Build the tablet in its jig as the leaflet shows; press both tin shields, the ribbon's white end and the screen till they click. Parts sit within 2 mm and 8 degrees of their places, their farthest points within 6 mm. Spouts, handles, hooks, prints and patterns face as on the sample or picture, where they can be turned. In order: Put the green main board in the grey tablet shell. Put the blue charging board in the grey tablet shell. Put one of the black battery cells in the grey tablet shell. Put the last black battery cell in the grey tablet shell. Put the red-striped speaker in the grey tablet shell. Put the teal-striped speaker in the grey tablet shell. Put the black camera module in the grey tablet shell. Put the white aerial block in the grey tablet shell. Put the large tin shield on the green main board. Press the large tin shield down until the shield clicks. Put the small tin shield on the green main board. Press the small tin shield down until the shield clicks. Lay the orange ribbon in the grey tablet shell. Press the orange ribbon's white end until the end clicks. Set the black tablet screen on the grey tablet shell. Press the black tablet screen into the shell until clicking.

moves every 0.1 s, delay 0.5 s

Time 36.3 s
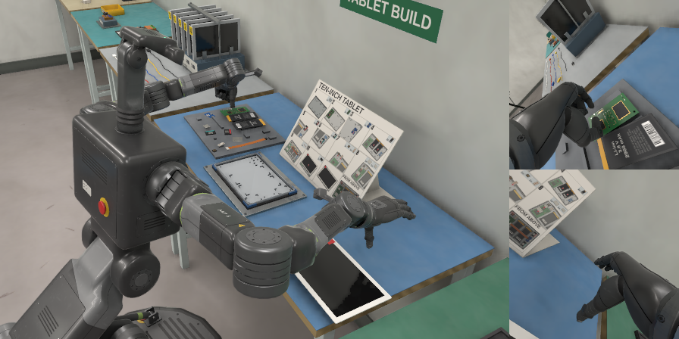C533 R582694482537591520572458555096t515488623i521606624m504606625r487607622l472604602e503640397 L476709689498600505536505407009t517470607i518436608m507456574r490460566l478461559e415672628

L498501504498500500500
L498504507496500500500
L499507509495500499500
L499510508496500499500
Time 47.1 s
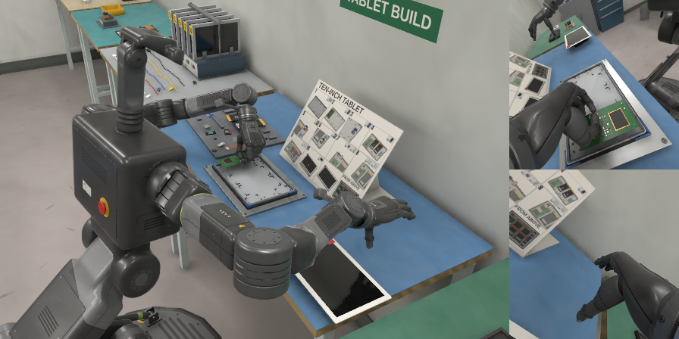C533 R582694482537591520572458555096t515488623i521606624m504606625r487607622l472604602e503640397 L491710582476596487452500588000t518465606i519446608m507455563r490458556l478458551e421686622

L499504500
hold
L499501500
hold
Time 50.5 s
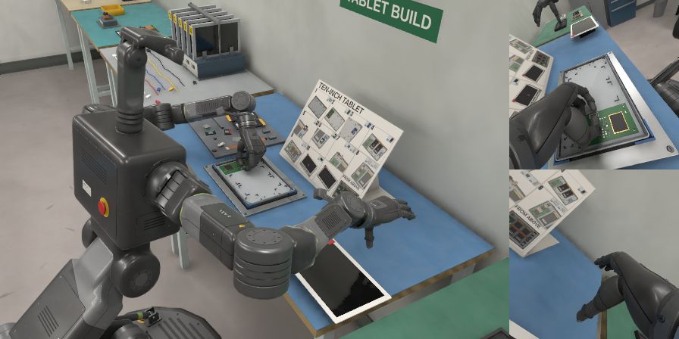C533 R582694482537591520572458555096t515488623i521606624m504606625r487607622l472604602e503640397 L492716583475595484443499582003t517467607i520442608m507456565r490458557l478459552e418689622

Lm500500501r500500502
Lt500503500i499497500r500500502l500500501
L499497500t500508500i499492500l500500501
L499493500t500510501i499491499
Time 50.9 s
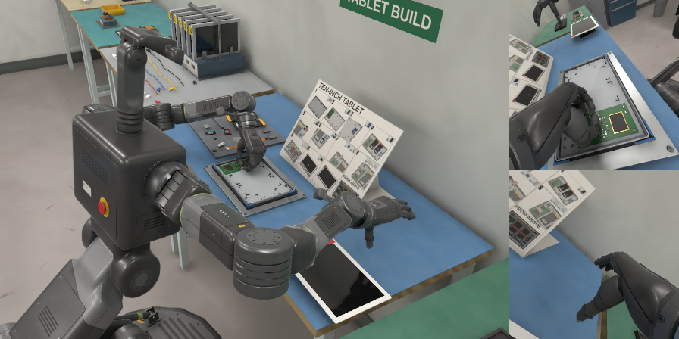C533 R582694482537591520572458555096t515488623i521606624m504606625r487607622l472604602e503640397 L492716583475595484443499582002t517466607i518440608m506457572r490459562l478461557e418689622

L499488500
L498485500t500504500
L497484501501499498500t500501499
L496483503502498496500
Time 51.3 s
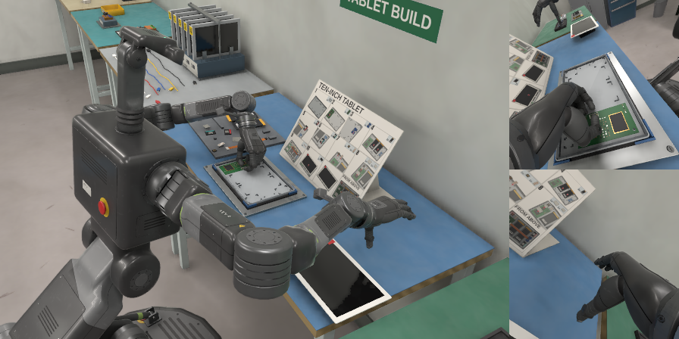C533 R582694482537591520572458555096t515488623i521606624m504606625r487607622l472604602e503640397 L492716583475595484442498582007t517468607i518437608m506457574r490459565l478461559e418689622

L495485506505495491500e484492509
L493489509508493487500
L491492512509491485500
L491493513508491485500
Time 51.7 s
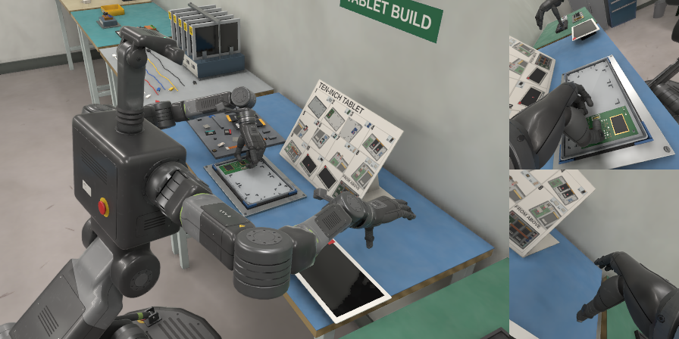C533 R582694482537591520572458555096t515488623i521606624m504606625r487607622l472604602e503640397 L492711583476596484442499582017t517476607i517431607m506457574r490459565l478461559e419687622

L491493514508491485500
L490493515508490485500
L489494517508490485500
L489494520508490485500
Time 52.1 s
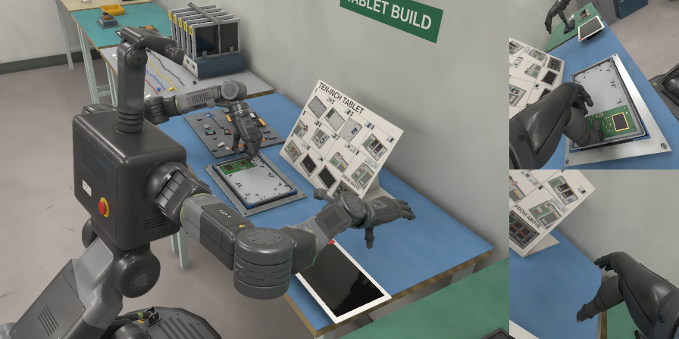C533 R582694482537591520572458555096t515488623i521606624m504606625r487607622l472604602e503640397 L490707586492599492435501576017t517476606i517431607m506457574r490459565l478461559e410684626

L488494522507490485500
L487494525507489486500
L485495529507487487500
L484495533506486488500
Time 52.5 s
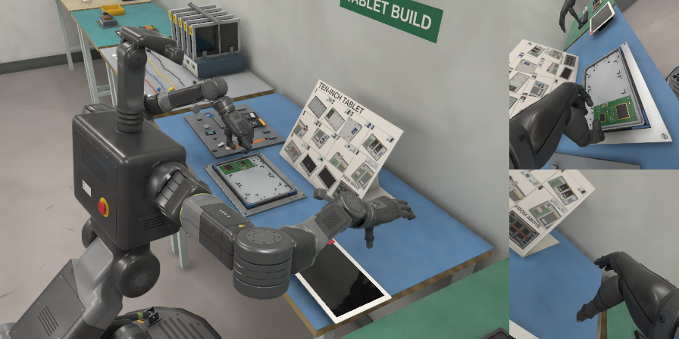C533 R582694482537591520572458555096t515488623i521606624m504606625r487607622l472604602e503640397 L488704593513599504426507567017t517476606i517431607m506457574r490459565l478461559e395685628

L482497539505485490500
L481498545504484492500
L480500550502482495500
L480501552500482497500
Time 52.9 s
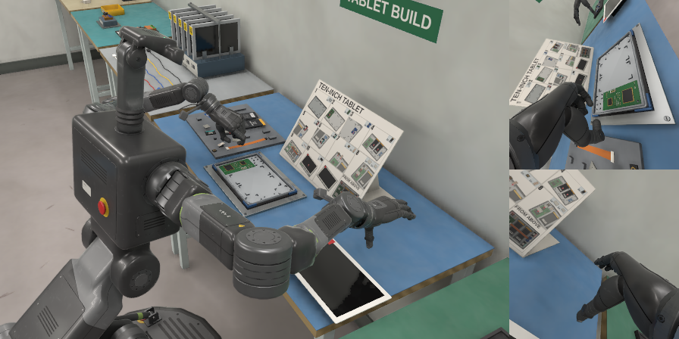C533 R582694482537591520572458555096t515488623i521606624m504606625r487607622l472604602e503640397 L484702603530594517419516556017t517476606i517431607m506457574r490459565l478461559e379684628

L480501552498482498500
L480501552498482498500
L480501553498482498500
L480503553497482498500
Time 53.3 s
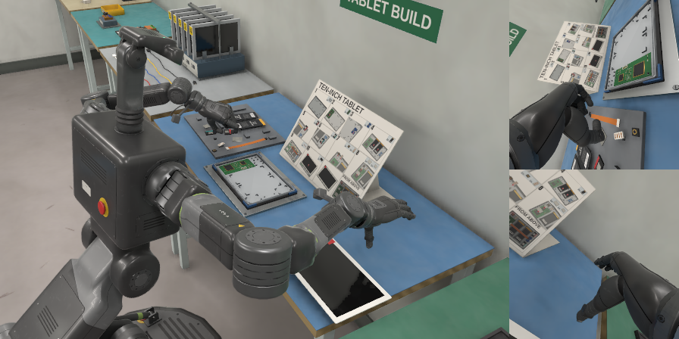C533 R582694482537591520572458555096t515488623i521606624m504606625r487607622l472604602e503640397 L476701621536589530410523538017t517476606i517431607m506457574r490459565l478461559e363679625

L481504551495482500500
L482505549493483501500
L484506545491484503500e505499503
L486507541489484504500
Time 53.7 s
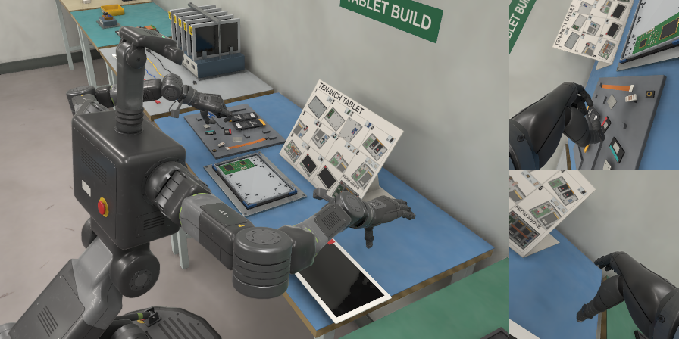C533 R582693482537591520572458555096t515488623i521606624m504606625r487607622l472604602e503640397 L468702642530589536405527514017t517476606i517431607m506457574r490459565l478461559e354674623

L488507537488485504500
L489508533488486504500
L490509530488487505500
L491510527487487505500
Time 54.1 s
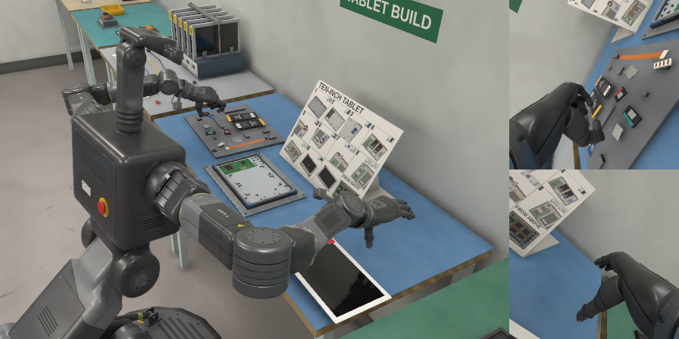C533 R582693482537591520572458555096t515488623i521606624m504606625r487607622l472604602e503640397 L461704662521592533404526488017t517476606i517431607m506457574r490459565l478461559e354672623

L493510524486487505500
L494509520487488505500
L496506514490491504500
L497504508494494503500
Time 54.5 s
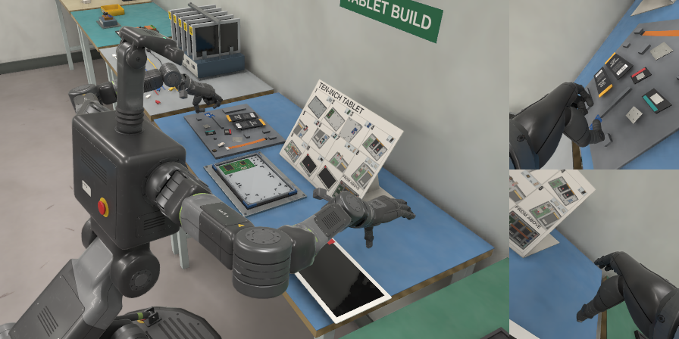C533 R582693482537591520572458555096t515488623i521606624m504606625r487607622l472604602e503640397 L456708676509598519407516466017t517476606i517431607m506457574r490459565l478461559e360675625

hold
L499500501
hold
hold
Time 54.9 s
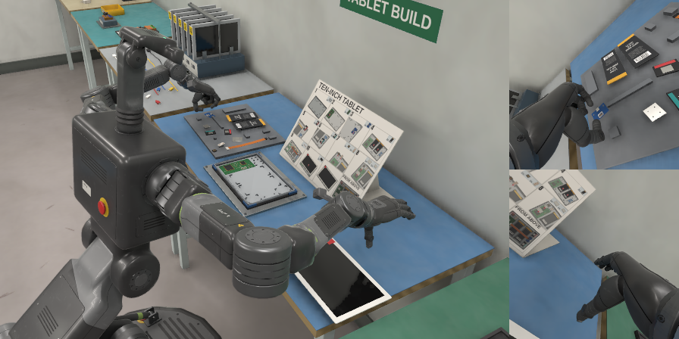C533 R582694482537591520572458555096t515488623i521606624m504606625r487607622l472604602e503640397 L453712684501600502414502450017t517476606i517431607m506457574r490459565l478461559e369678628

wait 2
L502501500
L504504500500501500500
L506507500500502500500
L506509500500502500500
L504509499
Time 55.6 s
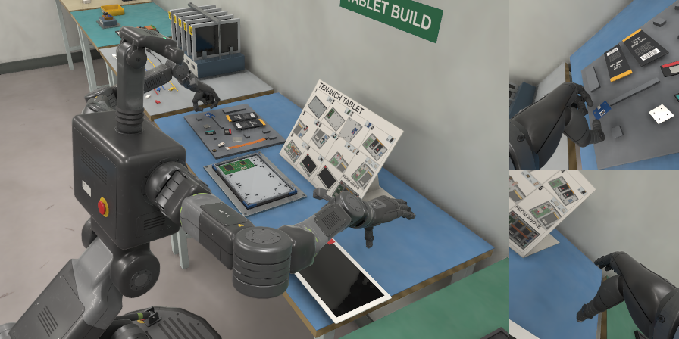C533 R582693482537591520572458555096t515488623i521606624m504606625r487607622l472604602e503640397 L453713684500600500415500447017t517476606i517431607m506457574r490459565l478461559e370678628

L501508500500501500500
L499505500
L499503500
hold
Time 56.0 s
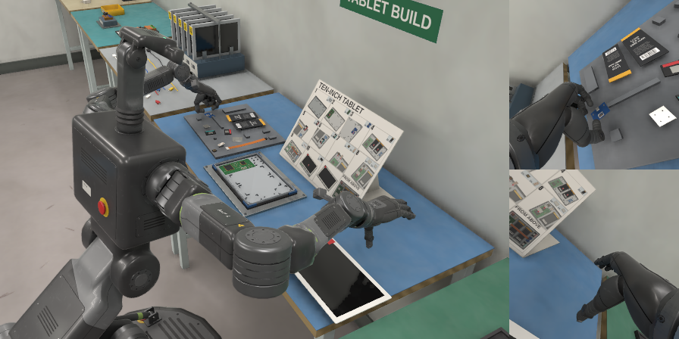C533 R582694482537591520572458555096t515488623i521606624m504606625r487607622l472604602e503640397 L455715685500600500414500449017t517476606i517431607m506457574r490459565l478461559e372679628

hold
hold
hold
hold
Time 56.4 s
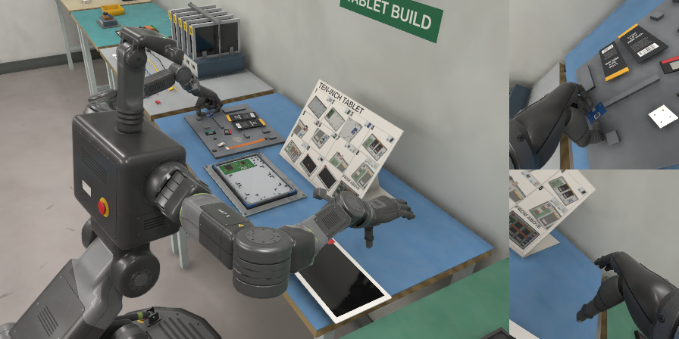C533 R582693482537591520572458555096t515488623i521606624m504606625r487607622l472604602e503640397 L456718685500600500413500450017t517476606i517431607m506457574r490459565l478461559e373680628

L500499499
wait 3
Lt500495500i500504500
hold
Li500504501
Li500505501
Lt500499500
L499500499t500502499i500501499
Lt501498498i501502497m500500498r500500498l501499498
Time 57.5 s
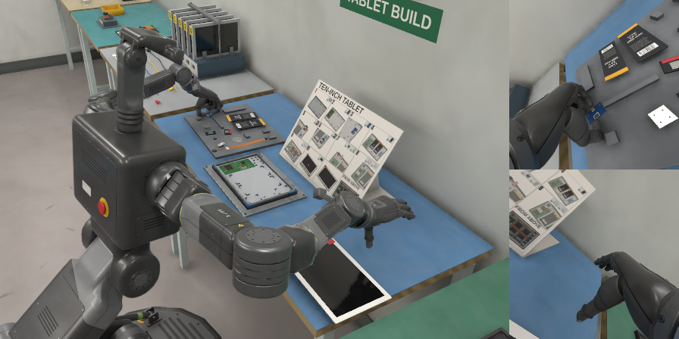C533 R582694482537591520572458555096t515488623i521606624m504606625r487607622l472604602e503640397 L456718684500600500413500450013t517472606i517433607m506457574r490459565l478461559e372680628

Lm500500497r500500497
Lt501496499i501504499m500500497l501500497
L500500500t500497499m500500497r500500497l500500498
Lm500500497r500500497l500500498
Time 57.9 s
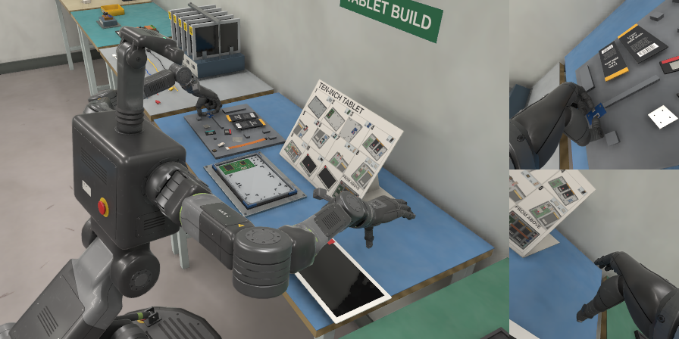C533 R582694482537591520572458555096t515488623i521606624m504606625r487607622l472604602e503640397 L456718684500600500413500450011t517472607i517436608m506457574r490459565l478461559e372680628

Li500504499m500500497l500500498
Lm500500497r500499497l501499498
hold
Lm500500497r500499498l500499498
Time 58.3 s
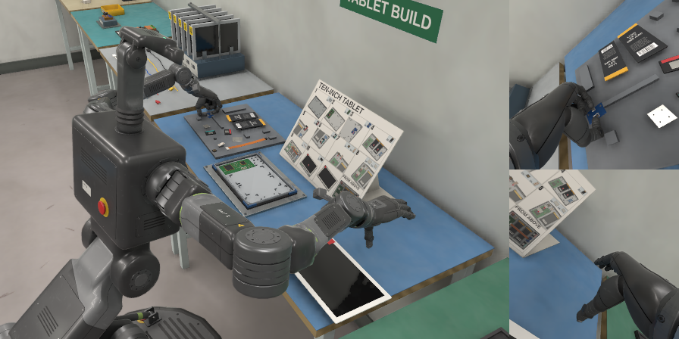C533 R582693482537591520572458555096t515488623i521606624m504606625r487607622l472604602e503640397 L456718684500600500413500450010t518471606i518436607m506457570r490459562l479461557e372680628

L499501500
hold
L500499500
L499498500
L499497501
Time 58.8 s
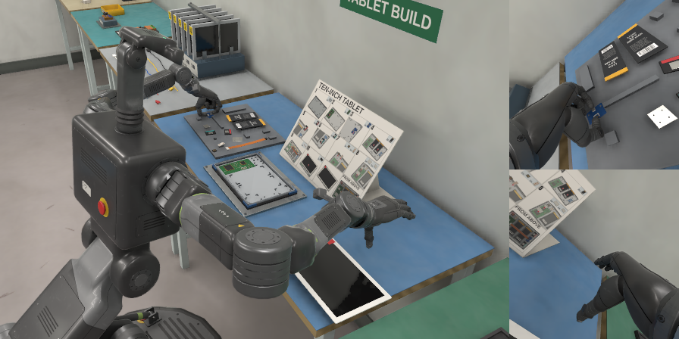C533 R582694482537591520572458555096t515488623i521606624m504606625r487607622l472604602e503640397 L456718684500600500413500450010t518471607i518436607m506456566r490458558l479459553e372680628

L498494501
L499490501
L499486500
L499486500
L499490500
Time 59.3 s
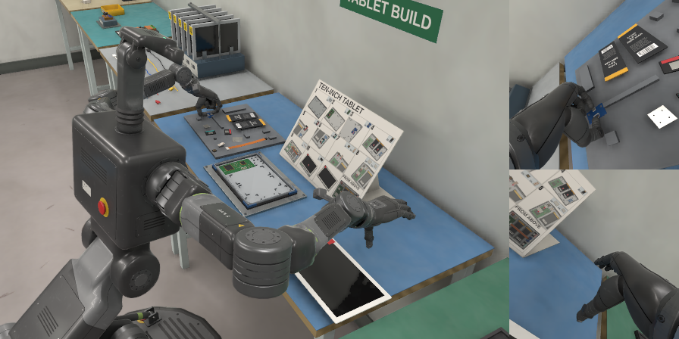C533 R582694482537591520572458555096t515488623i521606624m504606625r487607622l472604602e503640397 L456718685500600500413500450010t518471606i518436608m506457565r490458558l478459553e372680628

hold
hold
hold
L500497497502502499500
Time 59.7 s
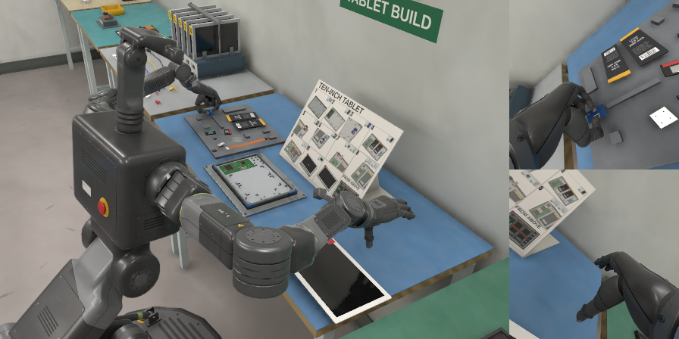C533 R582693482537591520572458555096t515488623i521606624m504606625r487607622l472604602e503640397 L455714685500600500413500450010t518471606i518436608m506457565r490458558l478459553e373679628

L502495492504504498500
L504492484508508496500
L507489477511511494500
L509487471513513494500
L511488467514513494500
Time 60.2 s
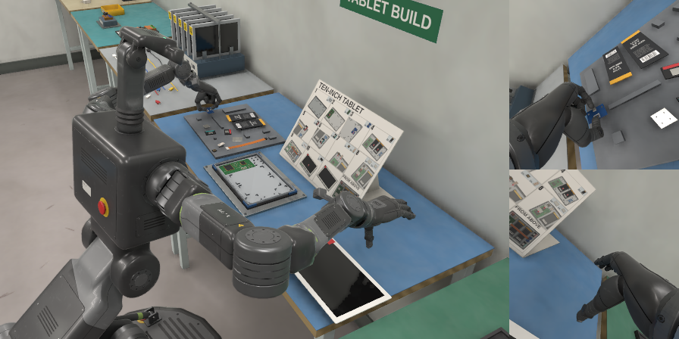C533 R582694482537591520572458555096t515488623i521606624m504606625r487607622l472604602e503640397 L455713685500600501413500451010t518471606i518436608m506457565r490458558l478459553e373679628

L513489462513514494500
L514489459513515494500
L516489455512515495500
L518491452511515495500
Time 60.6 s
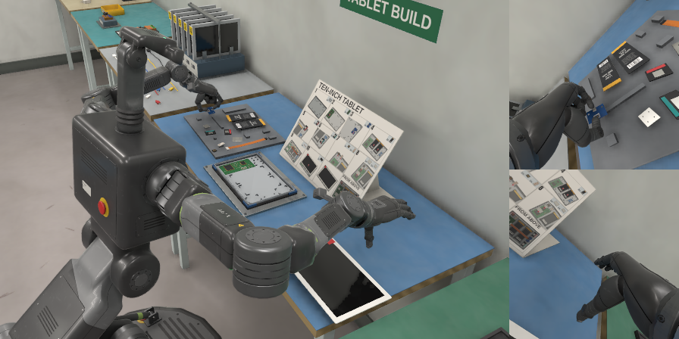C533 R582693482537591520572458555096t515488623i521606624m504606625r487607622l472604602e503640397 L458709677508599514408512464010t518471606i518436608m506457565r490458558l478459553e365678626

L520493448509516496500
L521495447507516497500
L521496447505516498500
L521498446503515499500e514508504
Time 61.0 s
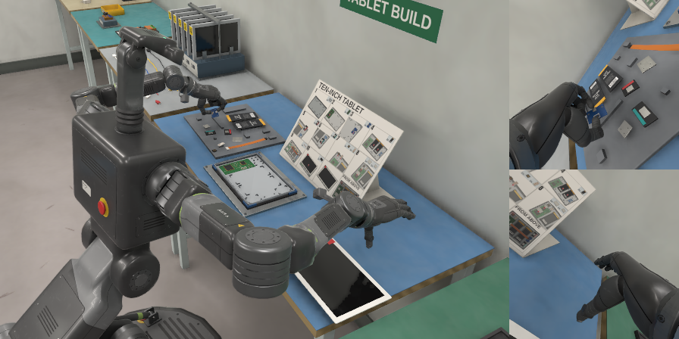C533 R582693482537591520572458555096t515488623i521606624m504606625r487607622l472604602e503640397 L465705661520593530404524486010t518471606i518436608m506456565r490458558l478459553e358676624

L521498446501515499500
L521499447500515500500
L521500447500515500500
L522499448500515500500
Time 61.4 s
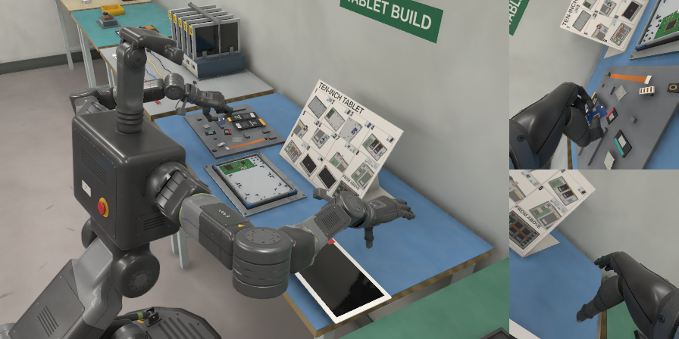C533 R582693482537591520572458555096t515488623i521606624m504606625r487607622l472604602e503640397 L473702640531589534405529510010t518471606i518436608m506457565r490458558l478459553e359678624

L521500447499515500500
L521499447499515500500
L521500447499515501500
L522500448499515501500
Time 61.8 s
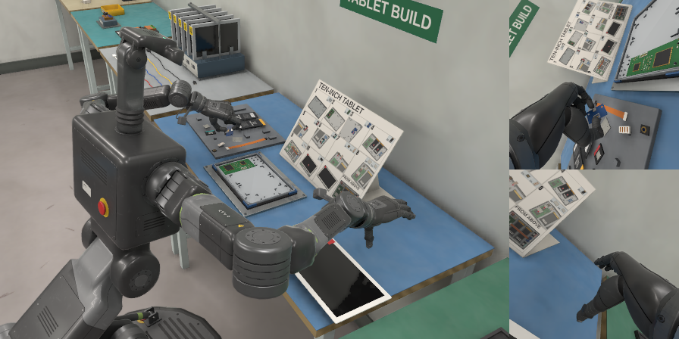C533 R582693482537591520572458555096t515488623i521606624m504606625r487607622l472604602e503640397 L482702618538588528409529530010t518471606i518436608m506457565r490458558l478459553e368683626

L522503448498516503500
L522504449497516506500t499498498m500499500r500499499l500499499
L521505450496516508500
L521506452496517510500
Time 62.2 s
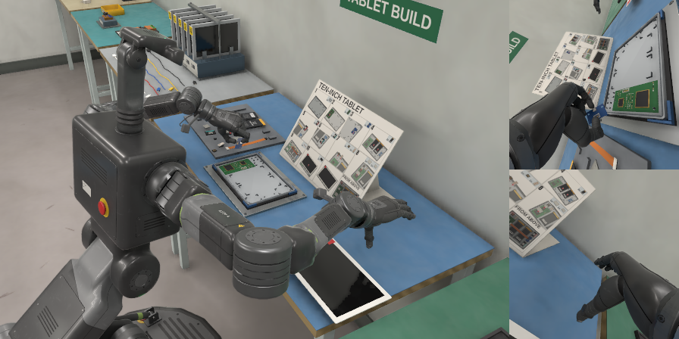C533 R582694482537591520572458555096t515488623i521606624m504606625r487607622l472604602e503640397 L491702597542589519417529548010t518471606i518436608m506457565r490458558l478459553e383690626

L519508457496516511500
L518508462496515511500
L516509466495515512500
L514510469495515513500
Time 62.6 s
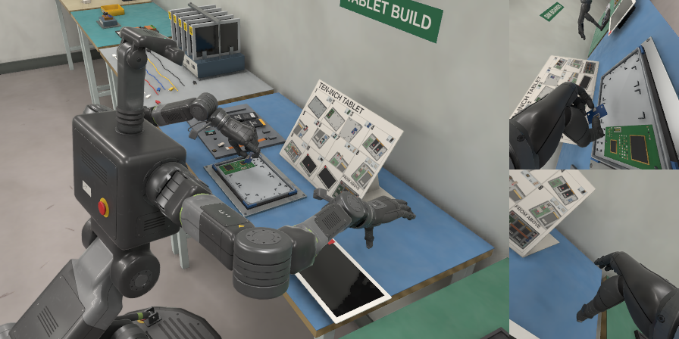C533 R582694482537591520572458555096t515488623i521606624m504606625r487607622l472604602e503640397 L500704575538592507428525565010t517471606i518436608m506456565r490458557l478459552e403694624

L513511472496514513500
L512510475496513512500
L508507482497511509500
L504504490498507506500
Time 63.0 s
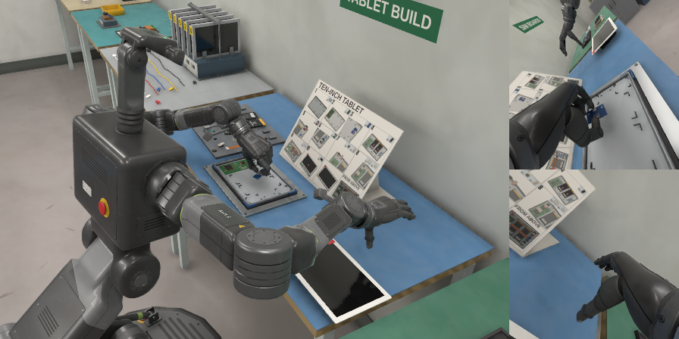C533 R582694482537591520572458555096t515488623i521606624m504606625r487607622l472604602e503640397 L508708559523597495440518578010t517471606i518436608m506456565r490457557l478458552e422693618

L501501496
L499500499499501501500
hold
hold
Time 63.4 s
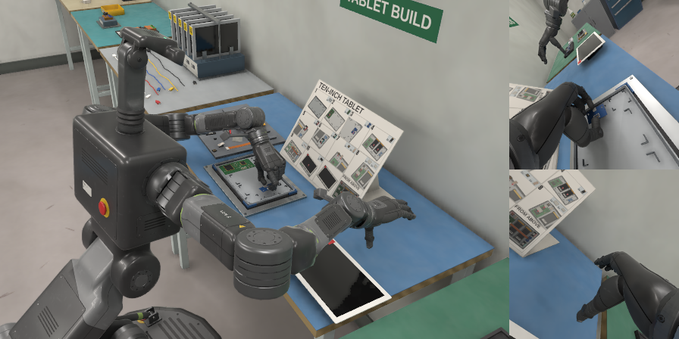C533 R582694482537591520572458555096t515488623i521606624m504606625r487607622l472604602e503640397 L512713548504599487453513587010t517471606i518436608m506456565r490457557l478458552e436692610

hold
L499501500
L499503501499500502500
L499504501
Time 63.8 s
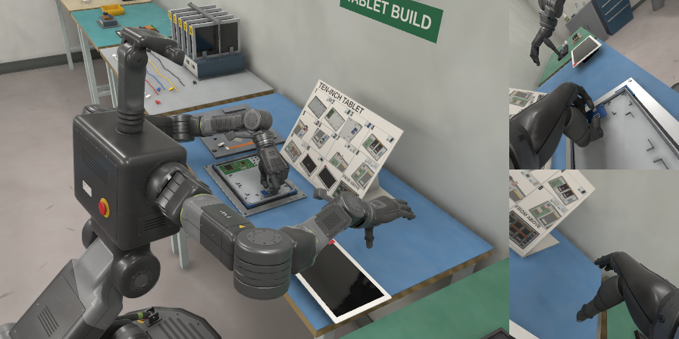C533 R582694482537591520572458555096t515488623i521606624m504606625r487607622l472604602e503640397 L512713547501599486455513588010t517471606i518436608m506456565r490457557l478458552e438692609

L499504501499500502500
L499503500
L499502500
hold
hold
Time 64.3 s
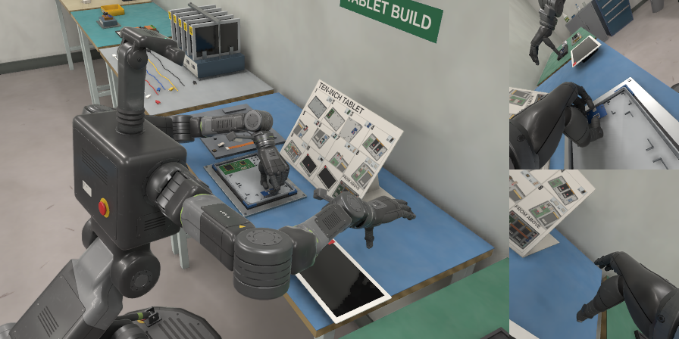C533 R582694482537591520572458555096t515488623i521606624m504606625r487607622l472604602e503640397 L512714547500599485455513588010t517471606i518436608m506456565r490457557l478458552e438693609

hold
Lt500499499i501502499
Lt500500501i500501500
Lt500501500i500499500
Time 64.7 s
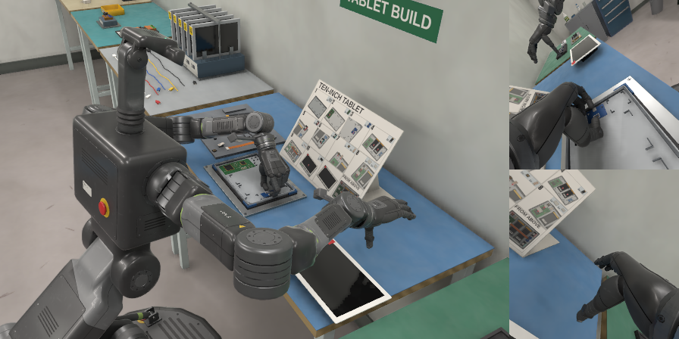C533 R582694482537591520572458555096t515488623i521606624m504606625r487607622l472604602e503640397 L512716547498599484455513588010t517471606i518436608m506456565r490457557l478458552e438693608

Lt500502500i500498500
Lt500503500i500497500
Li499496500m500501504r500502503l501502502
Lt500502500m500500506r500502505l500501503
Lm500500506r500500504
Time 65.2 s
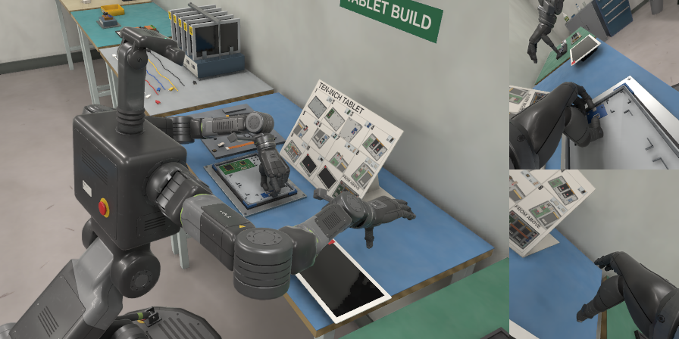C533 R582694482537591520572458555096t515488623i521606624m504606625r487607622l472604602e503640397 L512716547498599484455513588010t517471607i518436608m506456565r490457557l478458552e438693608

Lm500500503r500500503l500500503
Lr500500502
hold
hold
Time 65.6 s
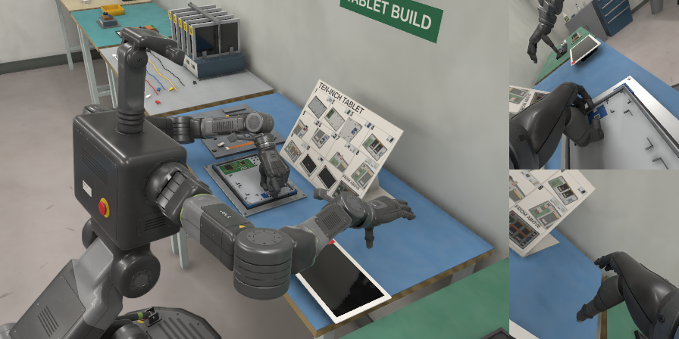C533 R582694482537591520572458555096t515488623i521606624m504606625r487607622l472604602e503640397 L512716547498599484455513588015t517474607i517432608m506456567r490459559l478459553e438693608

L499496500t499506500i499495500m500500501r500500501l500500501
L499493500t498511502i498489501m500500502r500500502l501501502
L499488500t498511504i498489503m500500503l501501502
L498485500t499507503l500500501
L498483502500498499500r500501501l500500501
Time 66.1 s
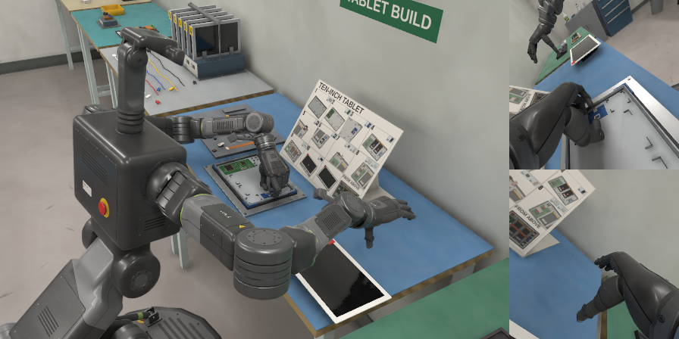C533 R582694482537591520572458555096t515488623i521606624m504606625r487607622l472604602e503640397 L512716547498599484455513588016t517475606i517431608m506456571r490459563l478460557e438693608

L498483504501494498500
L497487508502488497500e490491512
L496490512503484496500e485493514
L495493515503481496500
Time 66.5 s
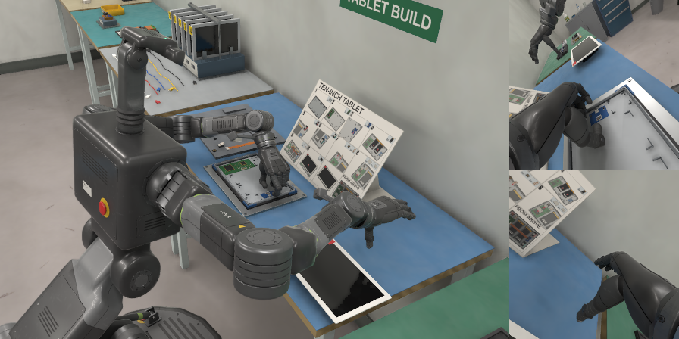C533 R582694482537591520572458555096t515488623i521606624m504606625r487607622l472604602e503640397 L512713547499599484455513588032t515485609i515421610m506456573r490459565l479461558e438692608

L495494517503480495500
L495494518503480495500
L495494519503481495500
L494494520502481495500
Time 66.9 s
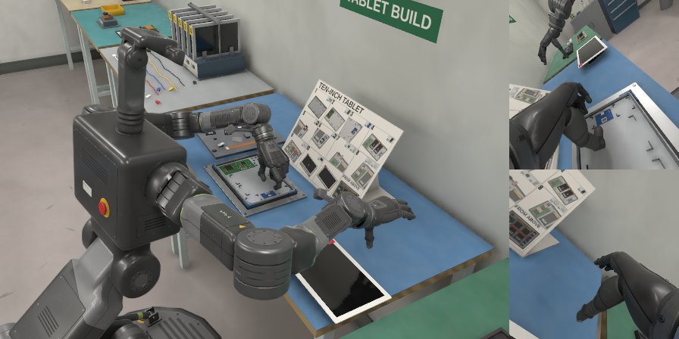C533 R582694482537591520572458555096t515488623i521606624m504606625r487607622l472604602e503640397 L512707549503599486446513583034t515487610i515419611m506456574r490460566l479461559e435689613

L494495521501480495500
L494495523501480495500
L494495524501480495500
L494496526500480496500
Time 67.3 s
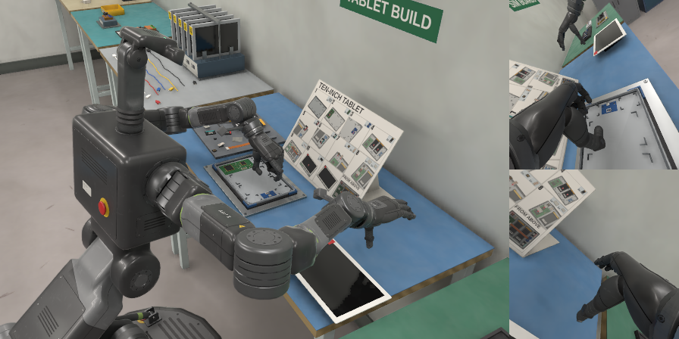C533 R582694482537591520572458555096t515488623i521606624m504606625r487607622l472604602e503640397 L511705556512599493426514566034t515487610i515419611m506456574r490460566l479461559e427688618

L494496526500480496500
L494497527499480496500
L494497529499480497500
L494498530498480497500
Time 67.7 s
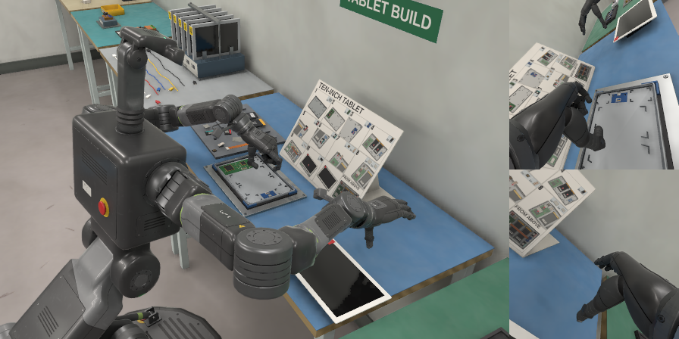C533 R582694482537591520572458555096t515488623i521606624m504606625r487607622l472604602e503640397 L509703566520598499412519543034t515487610i515419611m506456574r490460566l479461559e419689621

L494498530498480498500
L494499530498480498500
L495499532497480498500
L494500531497480499500
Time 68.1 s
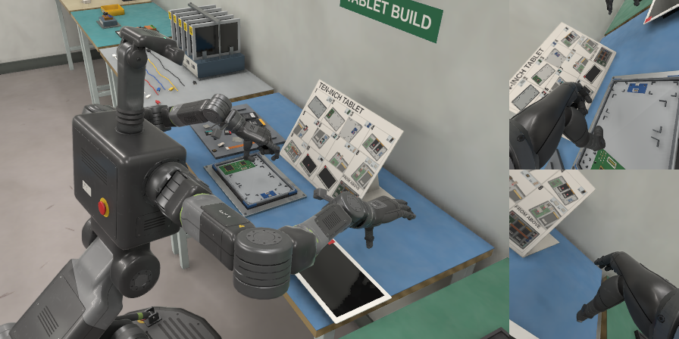C533 R582694482537591520572458555096t515488623i521606624m504606625r487607622l472604602e503640397 L508702576525597505404524517034t515487610i515419611m506456574r490460566l479461559e413691622

L494500532497480499500
L494499532497480499500e495499502
L494500533497480499500
L494499533497480498500
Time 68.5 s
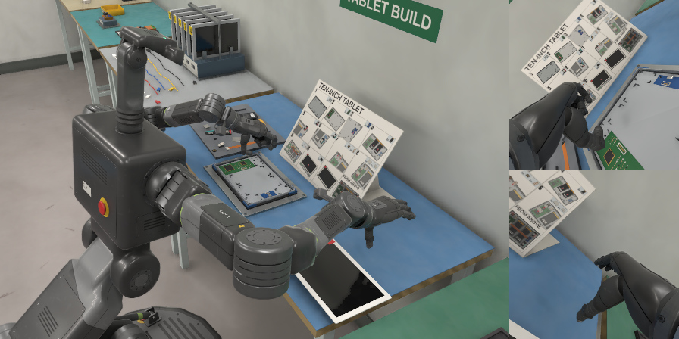C533 R582694482537591520572458555096t515488623i521606624m504606625r487607622l472604602e503640397 L506702589526596509404527489034t515487610i515419611m506456574r490460566l479461559e409693623

L494500532497480498500
L494500532497480498500
L494500531497480498500
L495500531497480499500
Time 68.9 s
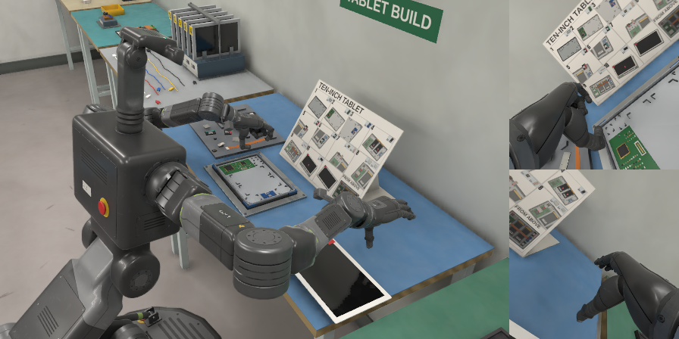C533 R582694482537591520572458555096t515488623i521606624m504606625r487607622l472604602e503640397 L504702602525596511412527462034t515487610i515419611m506456574r490460566l479461559e406693624

L495500530496480499500
L495500530496480499500
L495501530496480500500e507496500
L495501529495480500500
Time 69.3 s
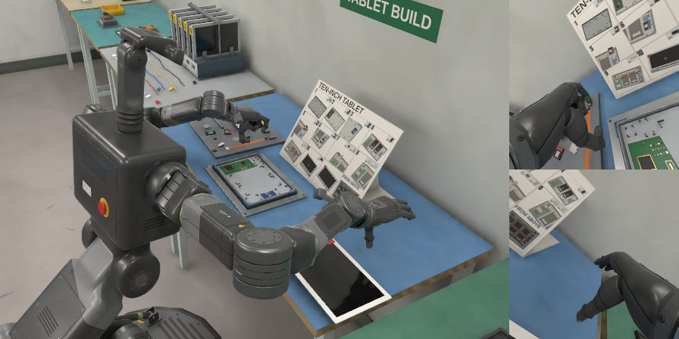C533 R582694482537591520572458555096t515488623i521606624m504606625r487607622l472604602e503640397 L502702615524596514426527438034t515487610i515419611m506456574r490460566l479461559e405694623

L495502528495480501500
L495503527495481501500
L496503526495481502500
L496503525495481502500
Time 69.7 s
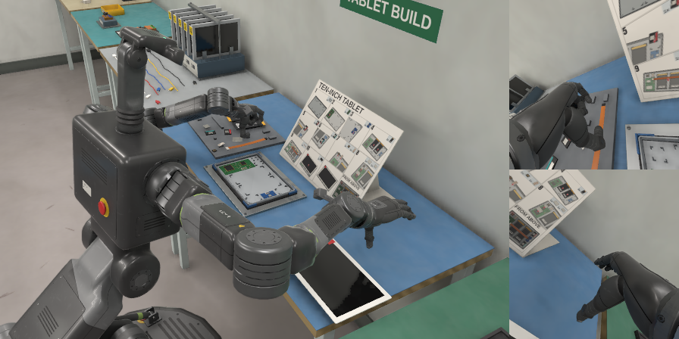C533 R582694482537591520572458555096t515488623i521606624m504606625r487607622l472604602e503640397 L500703627521597514447524418034t515487610i515419611m506456574r490460566l479461559e408694623

L496504523495480502500
L496504523495480503500
L496504521495481503500
L496504520495481503500
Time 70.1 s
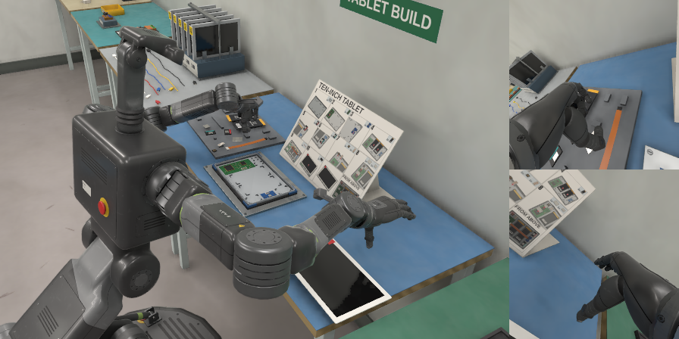C533 R582694482537591520572458555096t515488623i521606624m504606625r487607622l472604602e503640397 L499704639516598512471516406034t515487610i515419611m506456574r490460566l479461559e412693622

L496505519495480503500
L497505518495480504500
L498505515495482504500
L498503509497489503500
